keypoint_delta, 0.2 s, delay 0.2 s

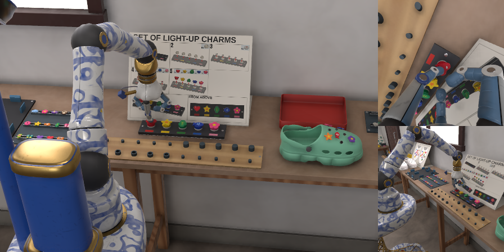R -181 1195 1742, -1 100 0, 16 1 99, 10, tips 0 -1 148, 16 9 108, -17 10 108. Base. Camera 1236, -3 58 82, 100 4 0

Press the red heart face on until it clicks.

R502467500505499503494499495t500501499i500500500m500500500 B500500500
